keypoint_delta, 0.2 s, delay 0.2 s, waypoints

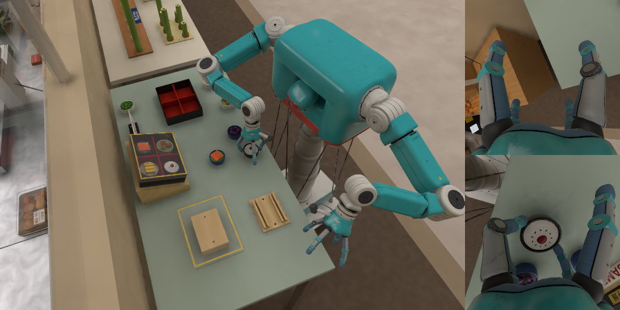R 43 1069 800, -3 99 -16, -99 -5 -12, 60, tips 0 -38 123, 89 0 114, 0 36 123, -90 0 114. L 246 953 341, -39 81 -44, -58 16 80, 126, tips 0 73 123, 73 0 123, 0 -73 123, -73 0 123. Base. Camera 1107, -3 81 58, 100 3 0

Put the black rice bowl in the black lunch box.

R501475500486498497514500500t500511498i494500504m500485496r505500504 L500500500
